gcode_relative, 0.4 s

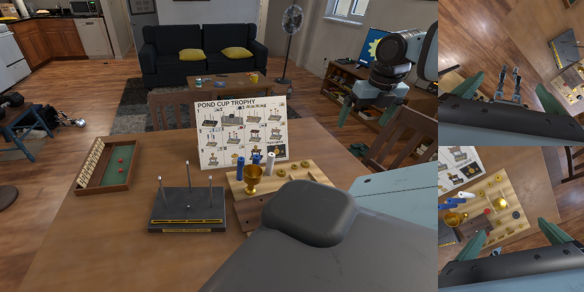R 200 -740 1100, 6 -13 -99, -72 -69 5, 110. L 425 77 1259, 0 0 -100, 0 -100 0, 110. Base. Head -46 37. Camera 123 -63 1415, 56 -57 -60, -72 -70 0

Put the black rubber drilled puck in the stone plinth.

T1 G91 G1 X-29.3 Y-1.3 Z-62.6 A3.6 B1.3 C-0.4 S110.0
